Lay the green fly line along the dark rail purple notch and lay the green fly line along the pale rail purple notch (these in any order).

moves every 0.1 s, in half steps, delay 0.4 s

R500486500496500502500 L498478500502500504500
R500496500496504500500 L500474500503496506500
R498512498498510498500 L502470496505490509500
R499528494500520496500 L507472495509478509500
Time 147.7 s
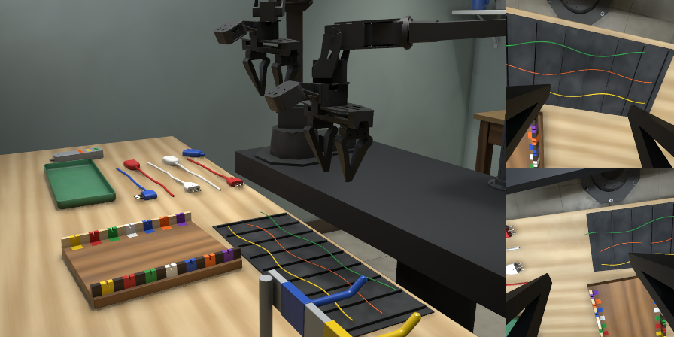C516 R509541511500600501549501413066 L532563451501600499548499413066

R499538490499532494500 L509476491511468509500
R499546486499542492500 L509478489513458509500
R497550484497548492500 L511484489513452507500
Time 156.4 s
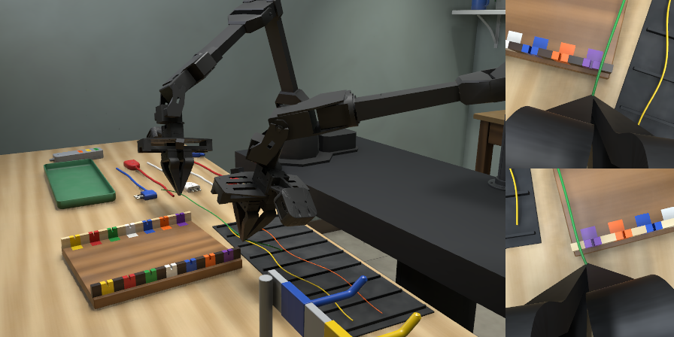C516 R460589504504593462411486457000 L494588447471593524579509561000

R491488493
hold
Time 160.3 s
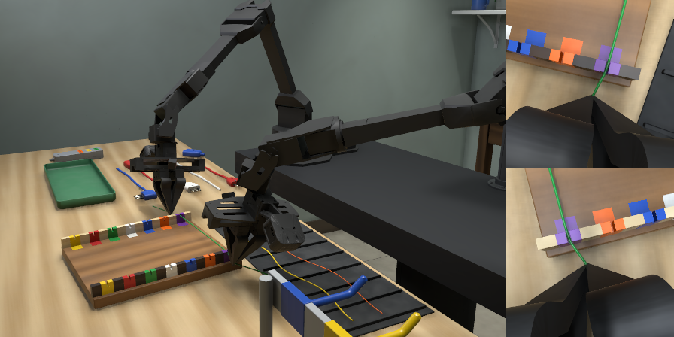C516 R456598502501592461411483457000 L490598446470593521579512561000

hold
R498492498
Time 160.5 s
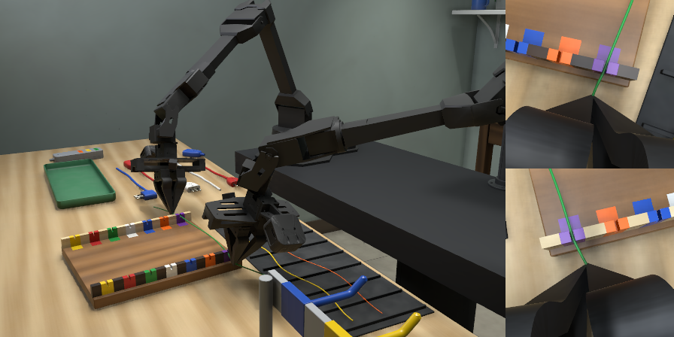C516 R457598502502592462411484457000 L491598447471593521579511561000

R496488498 L496480500
R492470499496502502500 L496458496499500506500
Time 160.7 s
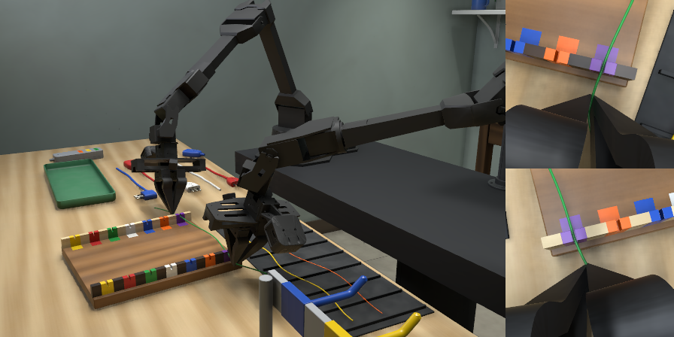C516 R457599503503592462411485457005 L491599447471593522579510561016

R486444503493502505500 L495430491501500508500
R482412504491502507500 L499394488501500510500
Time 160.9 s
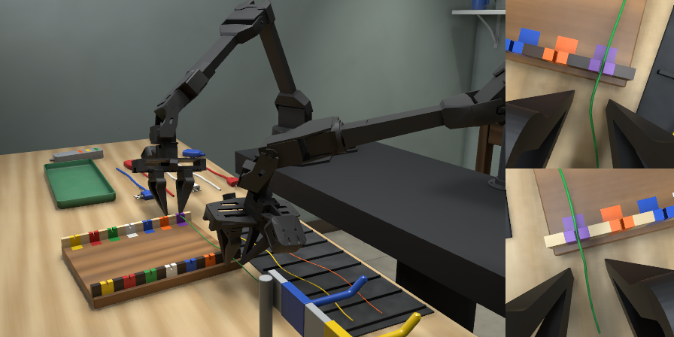C516 R458599503503593462411486457028 L491599447471593522579509561028

R479376506489502509500 L503356486503500514500
R481352510 L505324488
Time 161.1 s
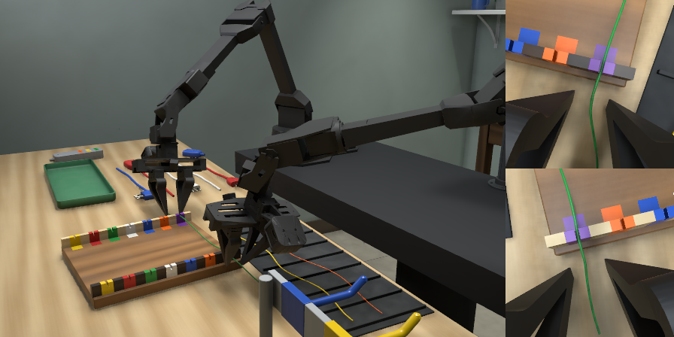C516 R458599503504593462411486456028 L491599447472593522579509561028

R485346515489500509538 L507314489505500516538
R486350517 L509324487
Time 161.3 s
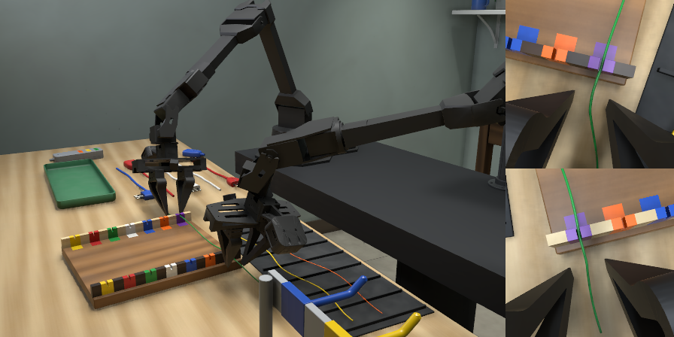C516 R458599503504593463411487457028 L492599447472594522579509561028

R490360519 L509336487
R491378513 L505354488
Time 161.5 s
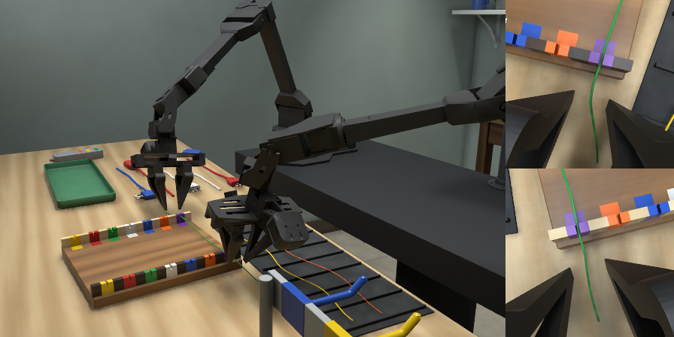C516 R457595505504593463411487457028 L493595446473594522579509561028

R491398507 L501374492
R492420501 L499398494
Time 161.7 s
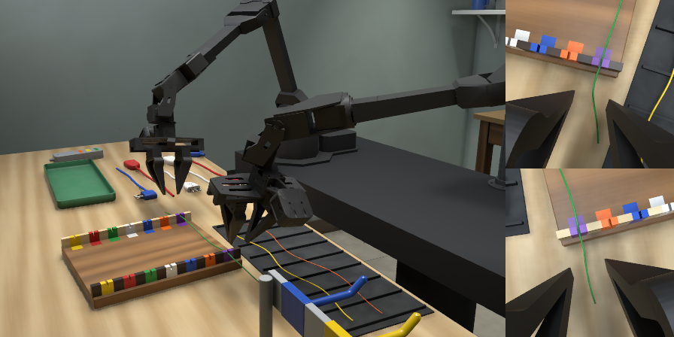C516 R457586506504592462411486457040 L494586445471593522579510561037

L496414496
hold
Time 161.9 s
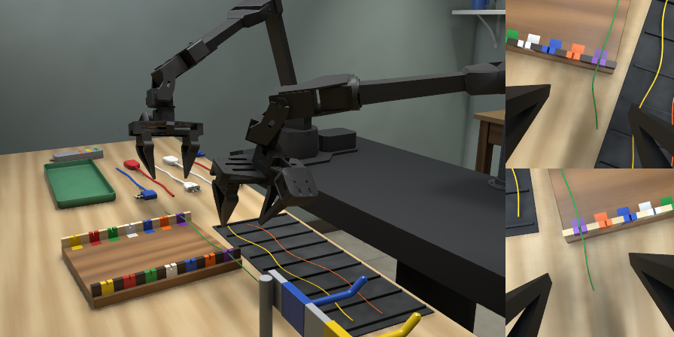C516 R456579508504592462411486457066 L495579444472593522579510560066

hold
hold
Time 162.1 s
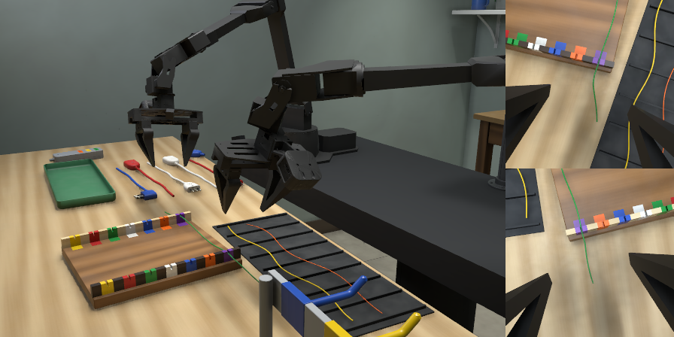C516 R456575509504592462411486457066 L496574444472593522579510561066

hold
hold
